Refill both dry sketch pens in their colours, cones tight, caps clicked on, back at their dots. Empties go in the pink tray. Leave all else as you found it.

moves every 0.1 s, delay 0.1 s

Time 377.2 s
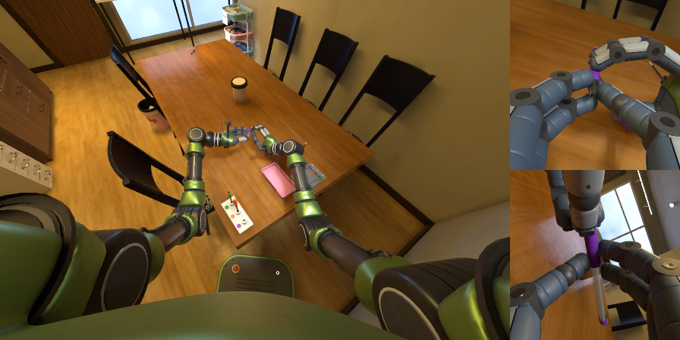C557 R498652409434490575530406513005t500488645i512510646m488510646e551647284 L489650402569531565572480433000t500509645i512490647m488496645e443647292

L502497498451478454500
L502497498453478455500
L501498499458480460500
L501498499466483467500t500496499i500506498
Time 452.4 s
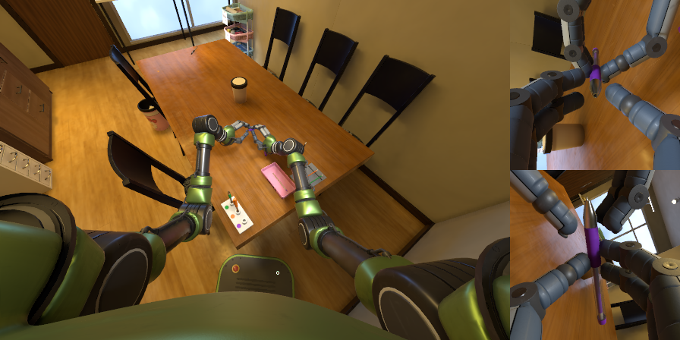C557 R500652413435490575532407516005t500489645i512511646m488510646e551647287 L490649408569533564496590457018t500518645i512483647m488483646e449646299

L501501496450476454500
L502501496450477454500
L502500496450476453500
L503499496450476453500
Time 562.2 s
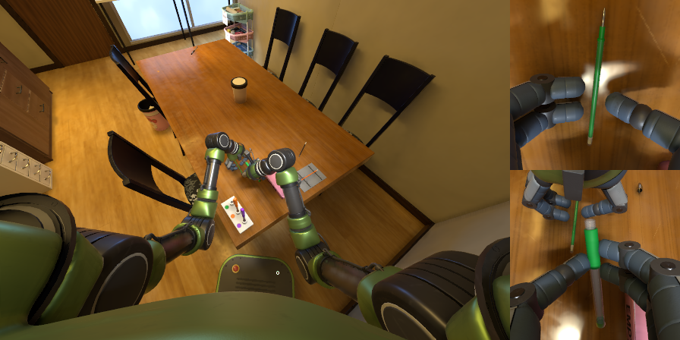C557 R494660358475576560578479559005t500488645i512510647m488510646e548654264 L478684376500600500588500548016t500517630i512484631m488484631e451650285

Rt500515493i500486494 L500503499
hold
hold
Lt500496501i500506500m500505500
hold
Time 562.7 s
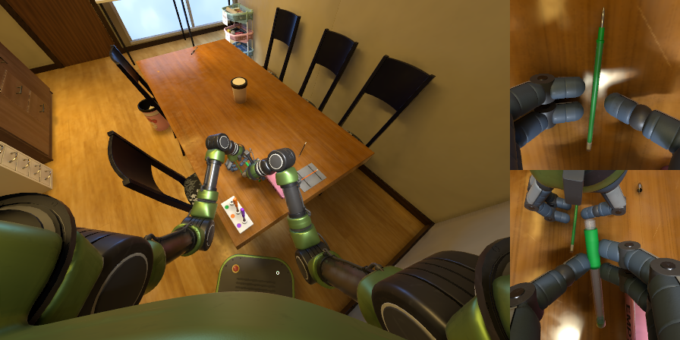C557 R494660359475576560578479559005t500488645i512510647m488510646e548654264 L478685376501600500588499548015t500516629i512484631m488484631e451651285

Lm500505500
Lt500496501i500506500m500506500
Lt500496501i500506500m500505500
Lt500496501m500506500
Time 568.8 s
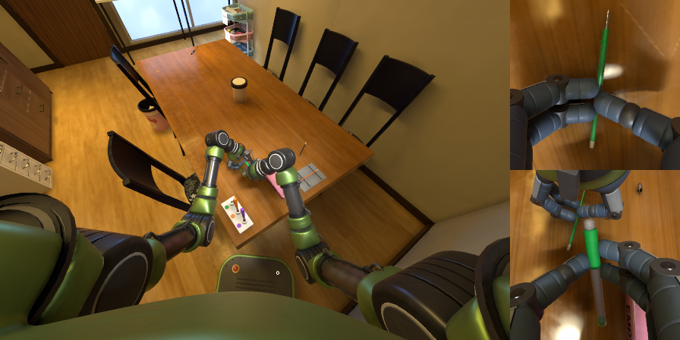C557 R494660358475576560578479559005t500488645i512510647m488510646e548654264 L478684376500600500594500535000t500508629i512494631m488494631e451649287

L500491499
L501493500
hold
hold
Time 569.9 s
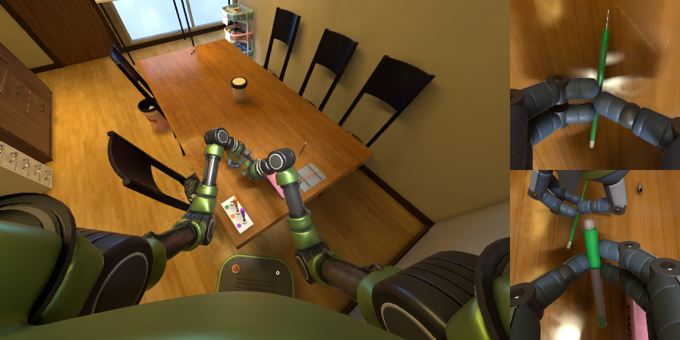C557 R494660358475576560578479559005t500488645i512510647m488510646e548654264 L478681377501600500594499535000t500508629i512494631m488494631e451649288

L496475497524502482500
L496469496529502478500
L496466496532502476500
L496464496534502475500
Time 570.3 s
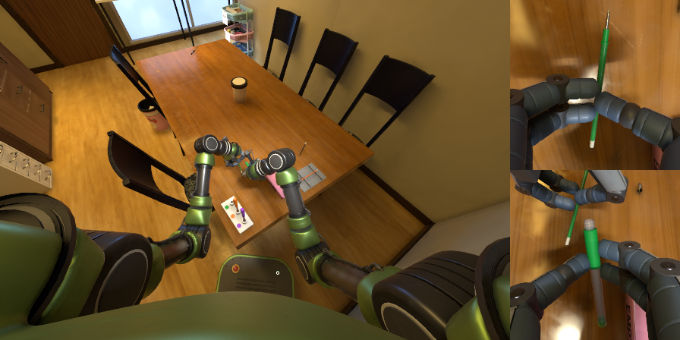C557 R494660358475576560578479559005t500488645i512510647m488510646e548654264 L478674376518596523592475530000t500508629i512494631m488494631e447653276

L496464496535502474500
L496465497535502474500
L496465497535502474500
L496466498534501474500
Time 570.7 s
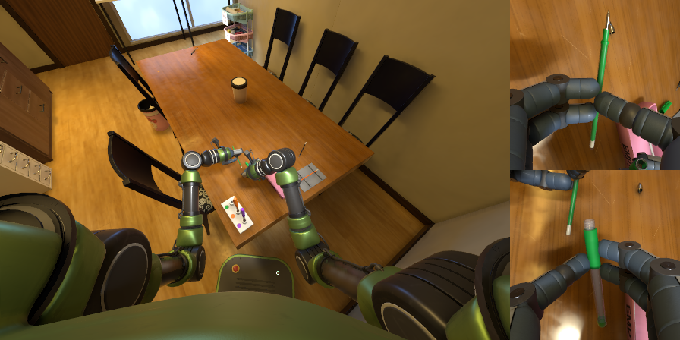C557 R494660359475576560578479559005t500488645i512510647m488510646e548654264 L477662376544571556581442511000t500508629i512494631m488494631e445656260

L496468499533501475500
L496473499529501478500
L498478498525501482500
L501486497517500487500
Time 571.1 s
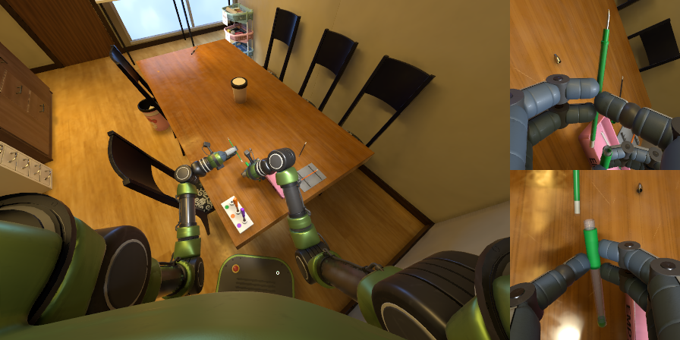C557 R494660359475576560578479559005t500488645i512510647m488510646e548654264 L476650376559532574561423484000t500508629i512494631m488494631e446657253

L504493495511500491500
L505499495
L505502495
hold
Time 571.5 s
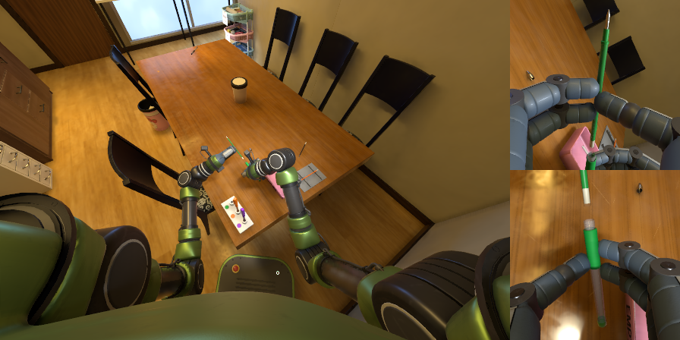C557 R494660359475576560578479559005t500488645i512510647m488510646e548654264 L477646375562512577552419471000t500508629i512494631m488494631e446657252

hold
hold
hold
L501500498
hold
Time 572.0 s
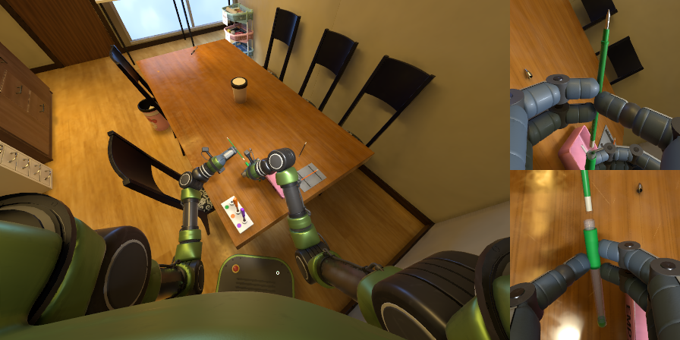C557 R494660359475576560578479559005t500488645i512510647m488510646e548654264 L478647375562511577551419470000t500508629i512494631m488494631e446657251

L501500497
L501499497
L501500497
hold
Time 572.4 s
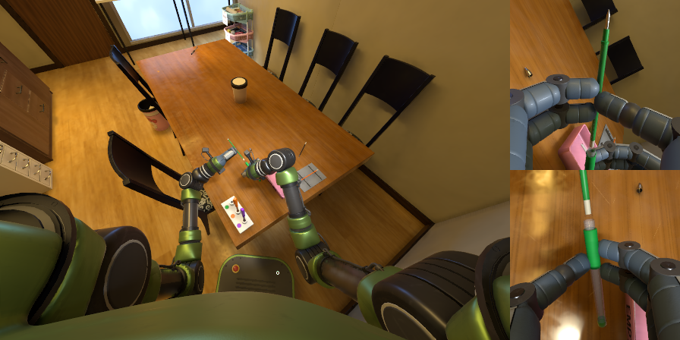C557 R494660359475576560578479559005t500488645i512510647m488510646e548654264 L478647374562511577551419470000t500508629i512494631m488494631e446657251

L501500498
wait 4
L501499499
hold
L502500499
L502501498
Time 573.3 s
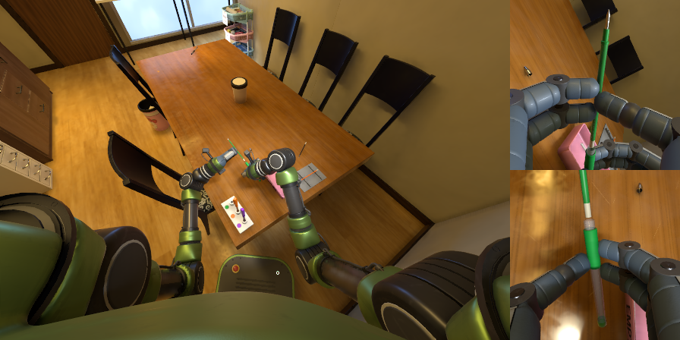C557 R494660359475576560578479559005t500488645i512510647m488510646e548654264 L478647374562511577551419470000t500508629i512494631m488494631e446657250

L502501497
L503502496
L504502496
L505504495
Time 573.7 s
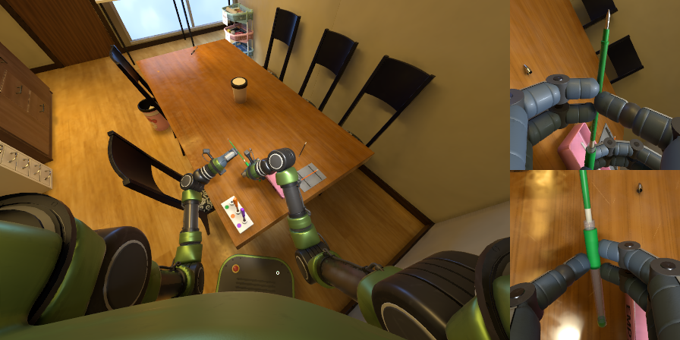C557 R494660359475576560578479559005t500488645i512510647m488510646e548654264 L479648373562511577551419470000t500508629i512494631m488494631e446657250

L505505494
L506506493
L507506492
L508506492
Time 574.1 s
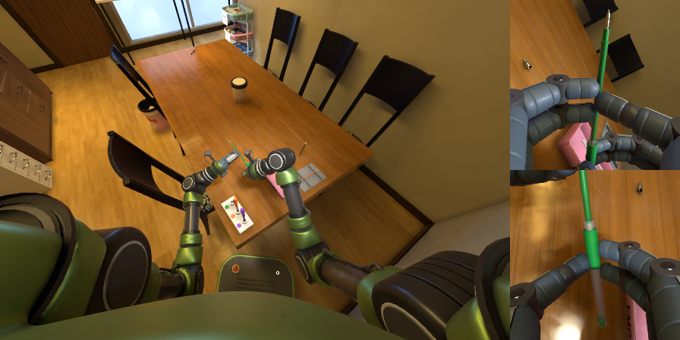C557 R494660359475576560578479559005t500488645i512510647m488510646e548654264 L481650372562511577551419470000t500508629i512494631m488494631e447657248

L508506492
L507505494
L505504495
hold
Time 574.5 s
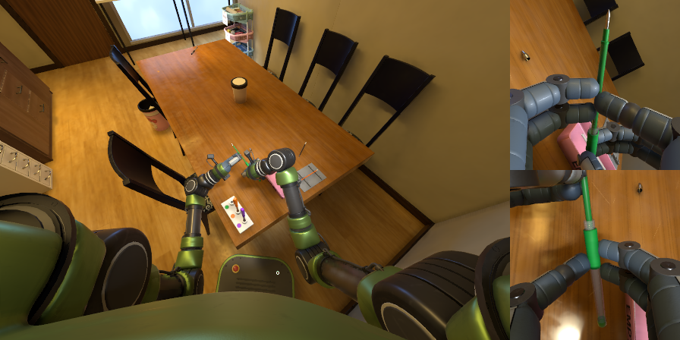C557 R494660359475576560578479559005t500488645i512510647m488510646e548654264 L483652369562511577551419470000t500508629i512494631m488494631e447657246

hold
L501500498
hold
hold
hold
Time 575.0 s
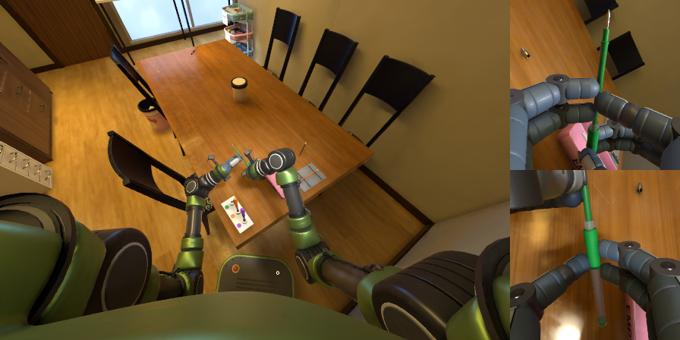C557 R494660359475576560578479559005t500488645i512510647m488510646e548654264 L484653369562511577551419470000t500508629i512494631m488494631e447657245

Lt500499499i500501499m500502499
Lt500499500i500501500m500501500
Lt500502500i500498500m500498500
Lt500503500i500497500m500497500
Lt500506500i500493500m500493500
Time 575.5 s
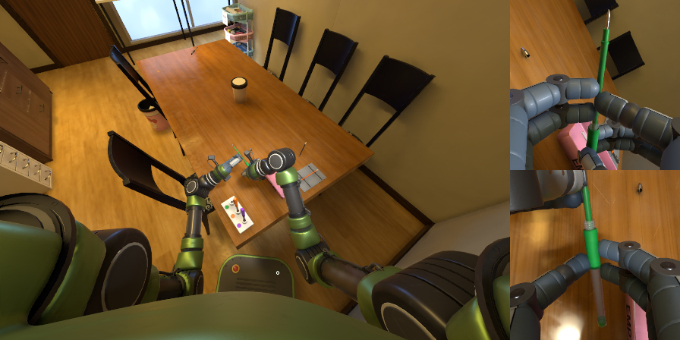C557 R494660359475576560578479559005t500488645i512510647m488510646e548654264 L484653369562511577551419470000t500508629i512494631m488494631e447657245

Lt500510500i500488500m500488500
hold
hold
hold
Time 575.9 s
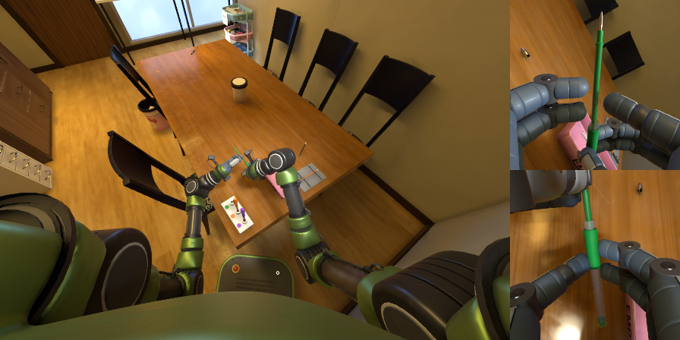C557 R494660359475576560578479559005t500488645i512510647m488510646e548654264 L484653369562511577551419470016t500517629i512484631m488484631e447657245

hold
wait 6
L499499498
L497498496
L494498492
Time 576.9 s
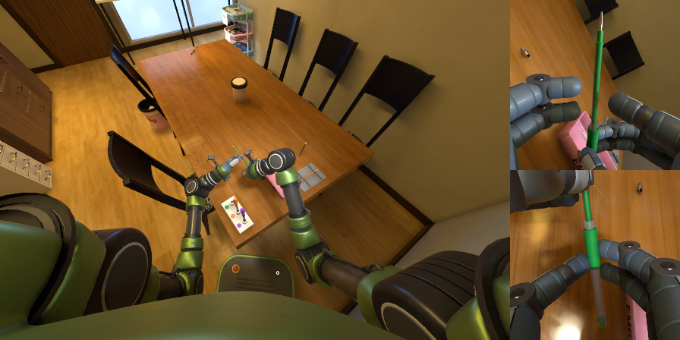C557 R494660359475576560578479559005t500488645i512510647m488510646e548654264 L483653369562511577551419470021t500519629i512481631m488481631e447657245

L490498487
R501499500501499502500 L486498486
R500497502501497505500 L482499488
R500495505503494510500 L480500494
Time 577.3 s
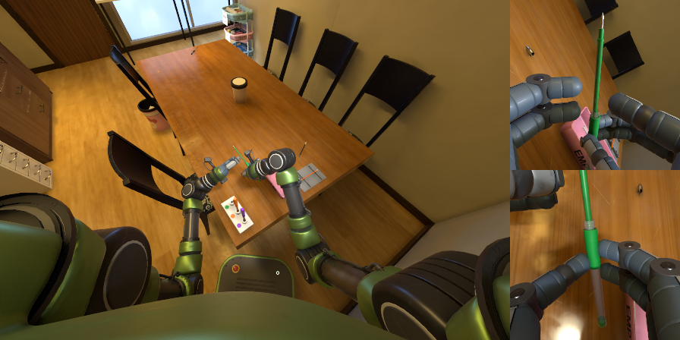C557 R494660359475576560578479559005t500488645i512510647m488510646e548654264 L481652366562511577551419470021t500519629i512481631m488481631e447657242

R500492510504490515500 L480501501
R500490513506487520500 L482502505
R500487516507485524500 L486502506
R500486516507484527500 L491501504
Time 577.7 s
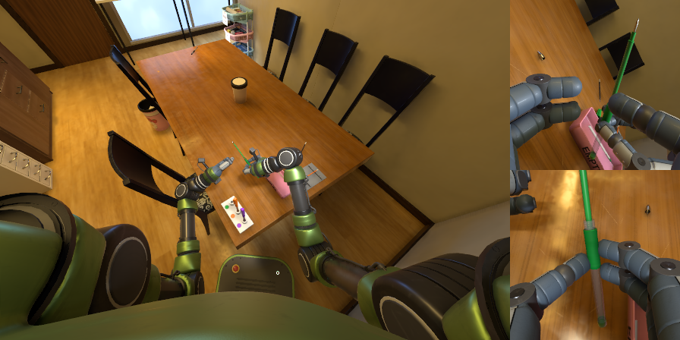C557 R493658362455567559573490568005t500488645i512510647m488510646e550654265 L473653365562511577551419470021t500519629i512481631m488481631e448657243

R500485517507483528500
R499485517508483528500
R499486518508483528500
R499487518508483527500
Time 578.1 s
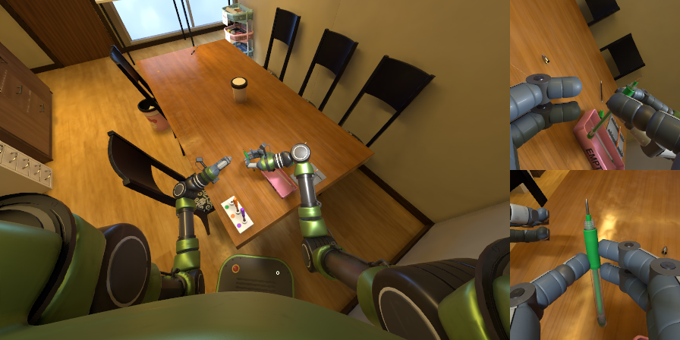C557 R492653368426544551559505581005t500488645i512510647m488510646e553653270 L472653366562511577551419470021t500519629i512481631m488481631e448657244

R499487517507484526500
R499489514506487522500
R499491510505490517500
R499494506503494511500
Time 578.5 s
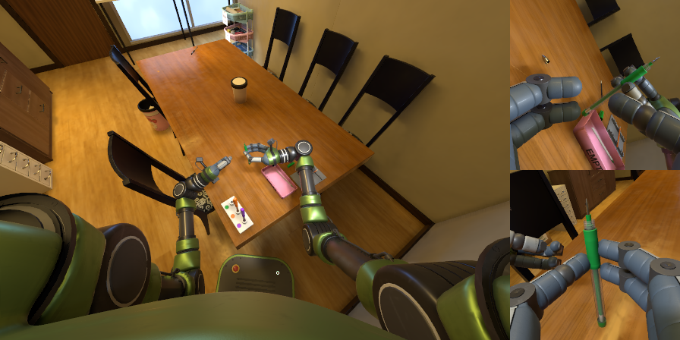C557 R491648373409516539541513590005t500488645i512510647m488510646e554649280 L472653366562511577551419470021t500519629i512481631m488481631e448657244

R500496503 L500499499
hold
hold
hold
L502492502498500502500
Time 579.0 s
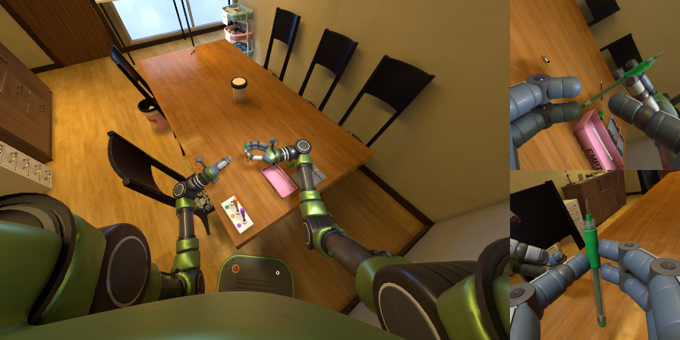C557 R491647375407509536537514592005t500488645i512510647m488510646e554646284 L472653366562511577551419470021t500519629i512481631m488481631e448657244

L504483506495501505500
L509469514489502511500
L514459522482502517500
L518456531475502523500
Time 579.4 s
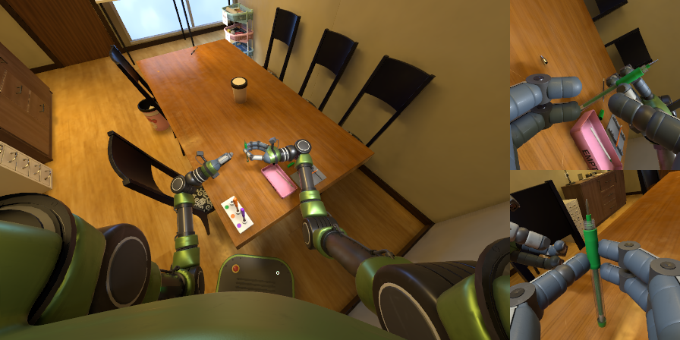C557 R491647375407509536537514592005t500488645i512510647m488510646e554647285 L473647369562522575557421476021t500519629i512481631m488481631e447657246

L521460537471502527500
L523476542468502530500
L524494544466501531500
L524515543466501531500
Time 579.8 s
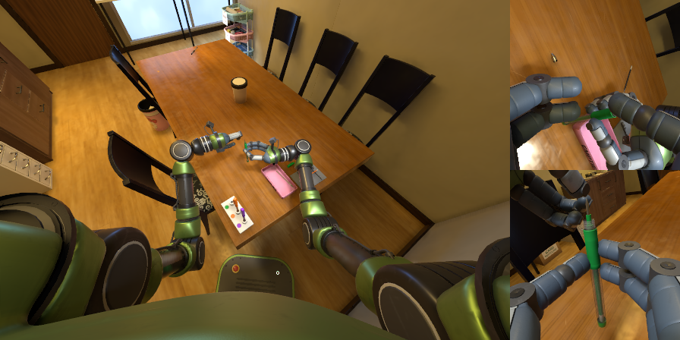C557 R491647375407509536537514592005t500488645i512510647m488510646e554647284 L481637382552562559579438497021t500519629i512481631m488481631e444655269

L523531540468501529500
L521545535471501527500
L519553532474501524500
L517558527478501521500
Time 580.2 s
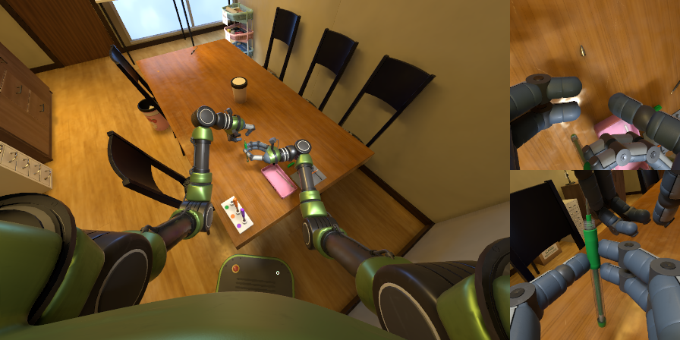C557 R492648378407509537538514592005t500488645i512510647m488510646e555647287 L489650398527592529594469512021t500519629i512481631m488481631e450645301

L515560524481502518500
L513558520484502515500
L511552516487501512500
L507541511491501509500
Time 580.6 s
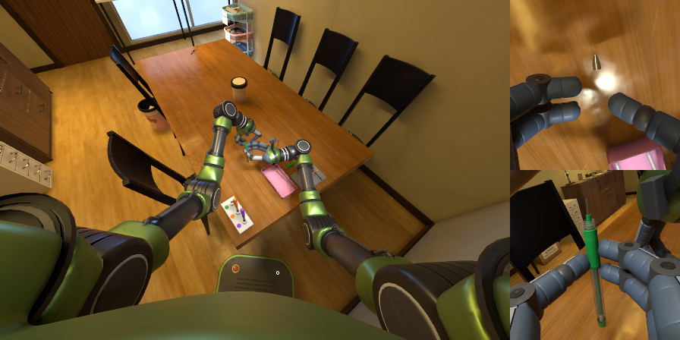C557 R492648378407509537538514592005t500488645i512510647m488510646e554647287 L493669406507600507599492515021t500519629i512481631m488481631e457635315

L505528506495500506500
L502515503498500503500
hold
hold
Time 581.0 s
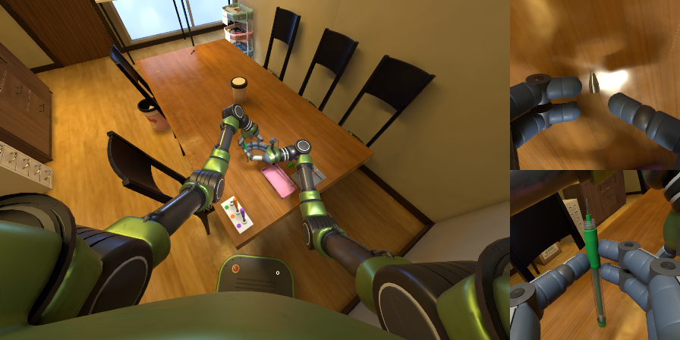C557 R492648378407509536537514592005t500488645i512510647m488510646e554647287 L495679408500600500599500515021t500519629i512481631m488481631e460628320

hold
hold
L499502499500502500500
L499505499500504500500
L499510499500505500500
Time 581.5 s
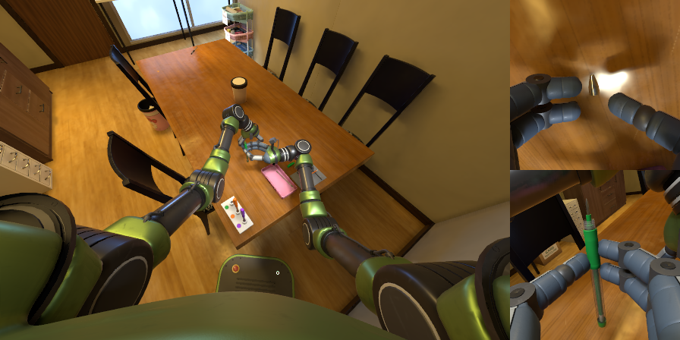C557 R492648378407509536537514592005t500488645i512510647m488510646e554647287 L495680408500600500599500514021t500519629i512481631m488481631e460628321

L499513499500505500500
L500514499500504500500
L500513499
L500509499
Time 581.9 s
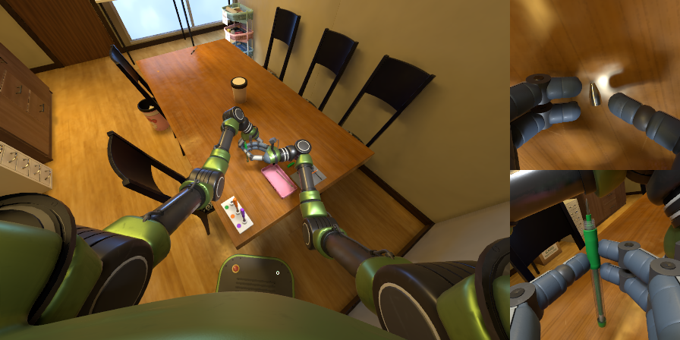C557 R492648378407509536537514592005t500488645i512510647m488510646e554647287 L495684408500600500600500508021t500519629i512481631m488481631e460627322

L500506499
hold
hold
Lt500501501
hold
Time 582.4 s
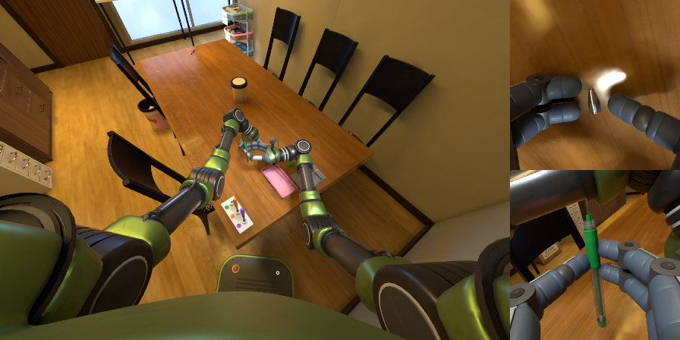C557 R492648378407509536537514592005t500488645i512510647m488510646e554647287 L495686409500600500600500508020t500519628i512481631m488481631e460627322

Lt500496501i500505500m500505500
hold
Li500505500m500505500
Lt500496501i500505500m500505500
Lt500496501i500505500m500505500
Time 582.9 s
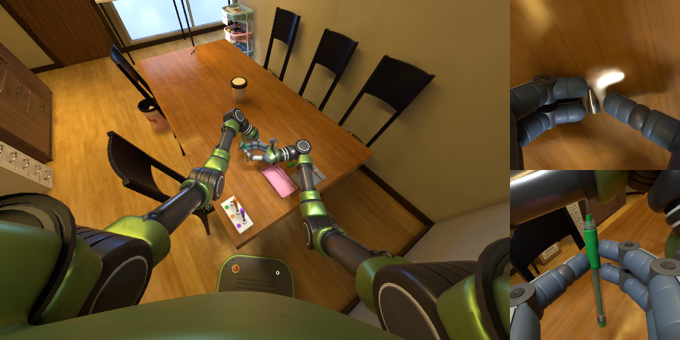C557 R492648378407509536537514592005t500488645i512510647m488510646e554647287 L495686409500600500600500508012t500515629i512486631m488486631e460627322

Lt500496501i500505500m500505500
Lt500496501i500505500m500505500
Lt500495500i500505500m500505500
Lt500499500i500503500m500501500
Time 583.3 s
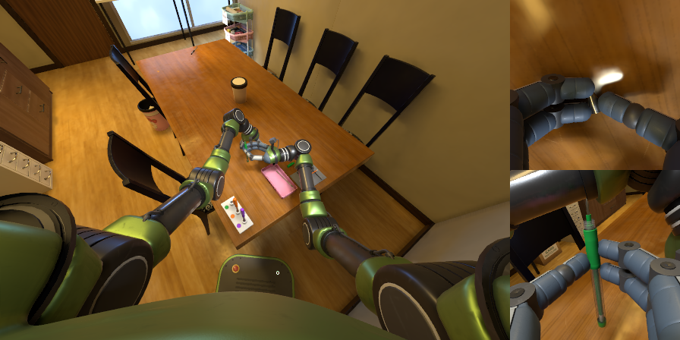C557 R492647378407509536537514592005t500488645i512510647m488510646e554647287 L495686409500600500600500508003t500511630i512492631m488491631e460627322

Lt500499498i500500499m500502498
Lt500498498i500500499m500503497
Lt500497498i500501499
Lt500497499m500503499
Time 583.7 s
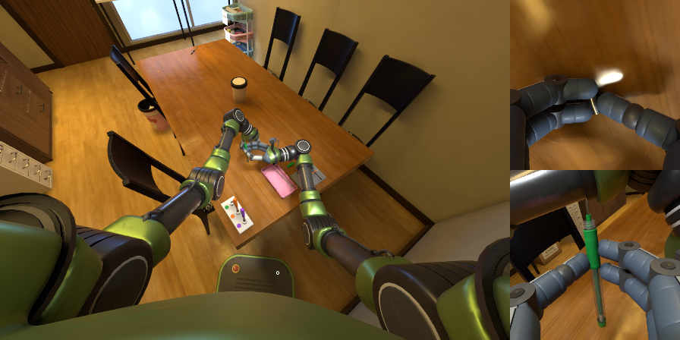C557 R492648378407509536537514592005t500488645i512510647m488510646e554647287 L495686409500600500600500508001t500510629i512493630m488491630e460627322

hold
hold
L499499498
L499497498
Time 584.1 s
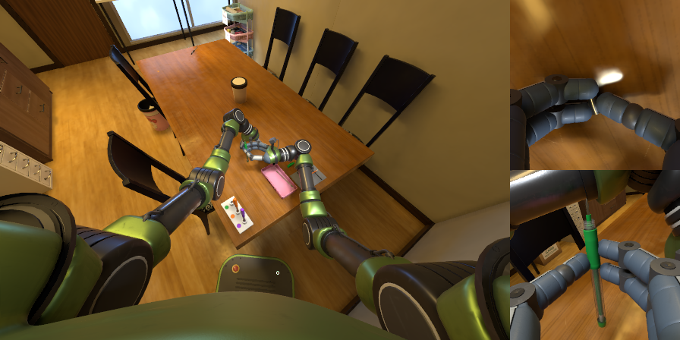C557 R492647378407509536537514592005t500488645i512510647m488510646e554647287 L495686409500600500600500508000t500510629i512494630m488491631e460627322

L499493498
L499489498t500498500
L500483499
L500480499m500504498
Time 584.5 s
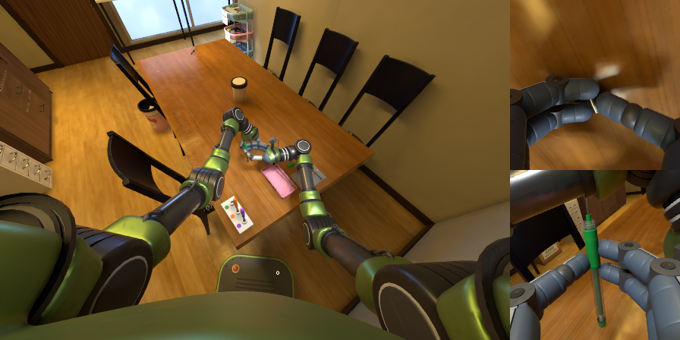C557 R492648378407509536537514592005t500488645i512510647m488510646e554647287 L494684408500600500600500508000t500509629i512494630m488491631e460627322

L500481499
L500485499
L500490499t500498499
hold
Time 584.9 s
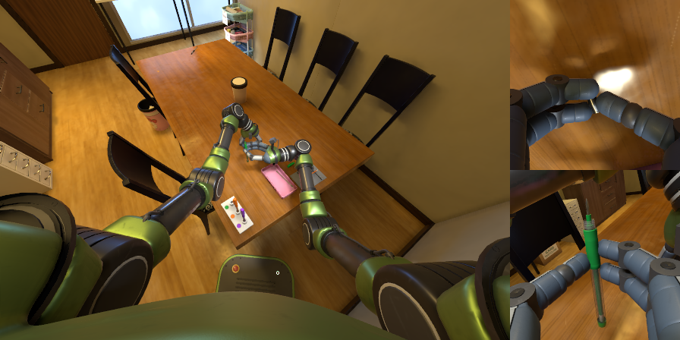C557 R492648378407509536537514592005t500488645i512510647m488510646e554647287 L494678408500600500600500508000t500510629i512494630m488491631e460627322

hold
hold
hold
L499493497502502498500
L499484494505505496500
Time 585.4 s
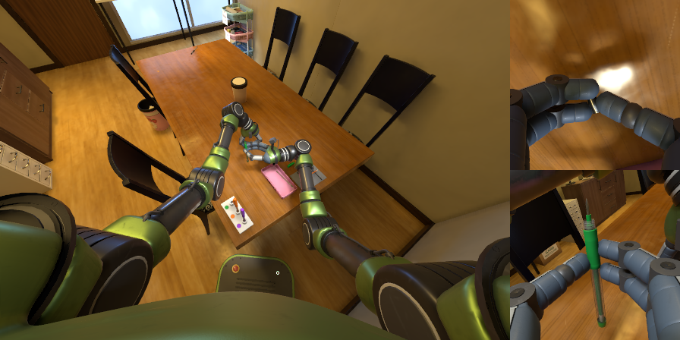C557 R492648378407509536537514592005t500488645i512510647m488510646e554647287 L495677408500600500600500508000t500510629i512494630m488491631e460627322

L498471490510511493500
L497459486514515490500
L497451483518519487500
L496447481521521485500
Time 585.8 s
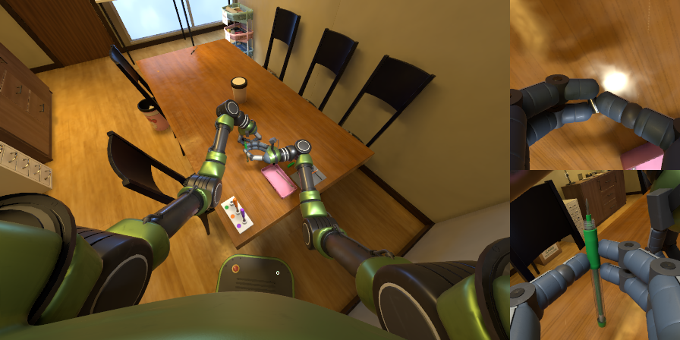C557 R492648378407509536537514592005t500488645i512510647m488510646e554647287 L494668406509599511600491495000t500510629i512494630m488491631e458632318

L496448480524522484500
L496451479525522484500
L496455479527520484500
Rt500514494i500485493m500489495 L496458480528519484500
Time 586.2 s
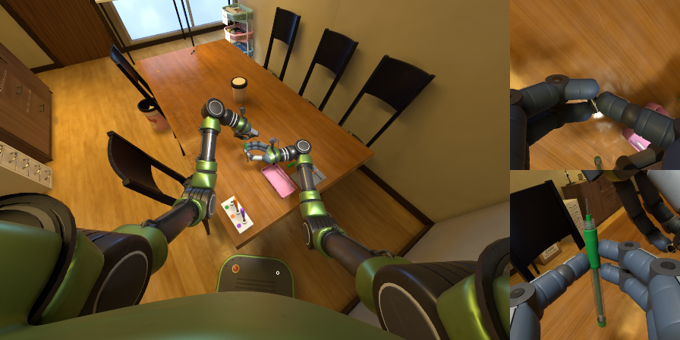C557 R492648378407509536537514592005t500488645i512510647m488510646e555647287 L493651400532589532592479467000t500510629i512494630m488491631e452639310

L496462481529518484500
L496466481530517484500
L497471481530515484500
L497475481531514484500
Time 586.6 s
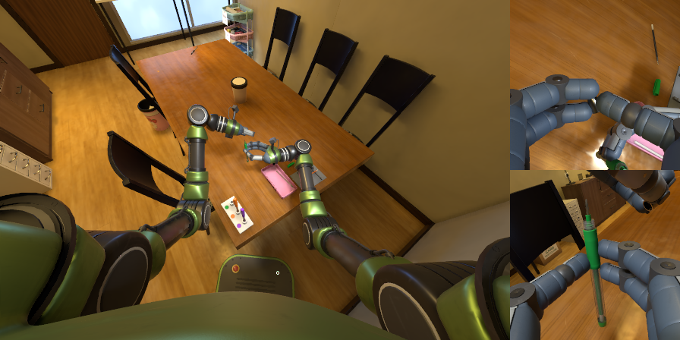C557 R491647374407509536537514592005t500488645i512510646m488510646e554647284 L491637391554567551579479442000t500510629i512494630m488491631e447644298

L497478482532512484500
L497481482533511484500
L497484483533510484500
L497488483533509484500
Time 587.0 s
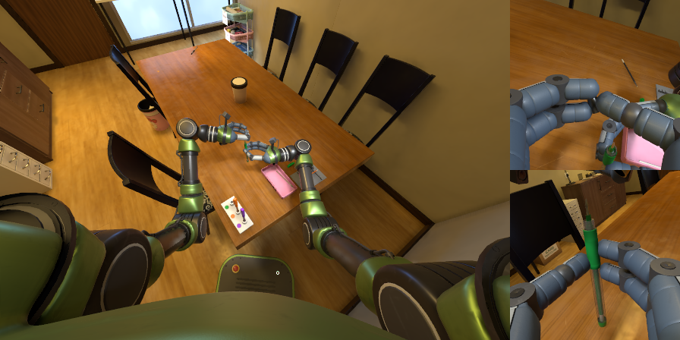C557 R491647374407509536537514592005t500488645i512510646m488510646e554647284 L491629385572535561567491426000t500510629i512494630m488491631e444649288

L498492484532508485500
L498496485531506486500
L499500487526504488500
L499505489520503491500
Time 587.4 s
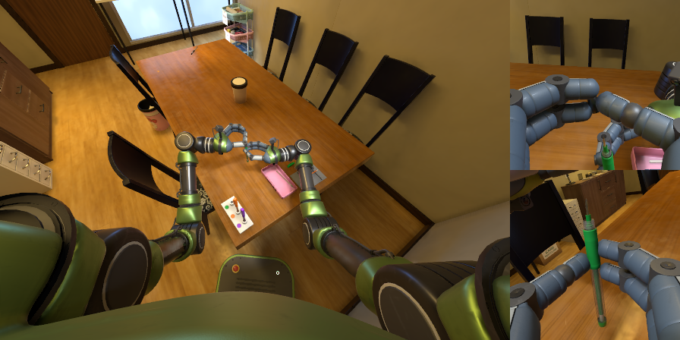C557 R491647374407509536537514592005t500488645i512510646m488510646e554647284 L490626380580499560560508420000t500510629i512494630m488491631e443652280

L500509492512502494500
L501512495
L501510497
L501507498501500500500
